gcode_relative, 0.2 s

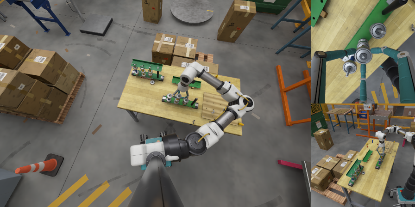R 417 -263 180, 0 0 -100, -97 22 0, 42, tips 0 -27 199, 24 14 199, -24 14 199. Base. Camera 42 -17 1047, 36 -4 -93, -13 -99 0

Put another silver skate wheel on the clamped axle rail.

G91 G1 X0.1 Y0.0 Z-5.1 A0.0 B0.0 C0.0 S27.5
